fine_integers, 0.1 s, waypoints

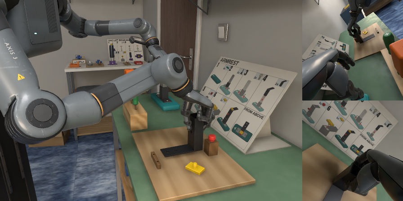R 575 -41 99, 0 0 -100, 97 23 0, 25, tips 17 25 124, 25 67 125, 6 67 124, -13 40 62. L 474 314 194, 0 -3 -100, -54 84 -3, 67, tips 17 -5 123, 27 -88 125, 6 -88 125, -13 -40 66. Camera 405 -678 400, 4 95 -32, 100 -4 -1
57518,-4100,9884,19421,24666,-52,2534,1681,2538,12364,2534,6705,12478,560,6738,12424,-1323,4046,6179,47387,31352,19384,8785,-30054,481,6671,1659,-502,12349,2732,-8802,12482,560,-8844,12497,-1311,-4020,6634

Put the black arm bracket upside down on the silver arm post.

57428,-3499,14374,19069,24204,918,1006,2129,6140,10863,2333,4702,11828,560,5036,11773,-1323,4095,5858,47251,28205,25289,8873,-30131,477,6948,1666,-413,12346,2713,-8850,12478,560,-8897,12505,-1332,-4029,6695
